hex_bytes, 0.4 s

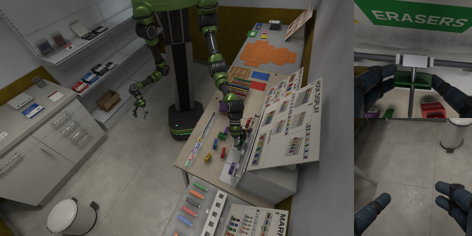R -437 1005 872, -18 77 -61, -96 0 28, 64, tips 0 -41 145, 12 40 146, -12 40 146. L 279 863 486, 36 92 -18, -49 2 -87, 44, tips 0 30 145, 12 -31 146, -12 -31 146. Base. Camera 996, -9 77 63, 99 12 0

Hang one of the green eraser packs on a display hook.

8008008008008008007D2800800800800800800800800800800800800800800800A838008CC82D80076182180074A826800800800
